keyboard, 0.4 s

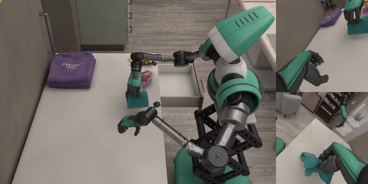R 5 1215 1331, -2 100 -8, -9 -8 -99, 6, tips 14 29 125, 21 51 126, 3 51 127, -13 50 122, -28 49 109. L -27 1164 1008, -2 100 2, 82 3 -56, 44, tips 15 -18 124, 21 -76 125, 4 -76 125, -12 -77 122, -28 -78 109. Base. Camera 2139, 1 67 74, 100 -1 0

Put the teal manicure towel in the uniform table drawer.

R> d59 r2 w50 x6
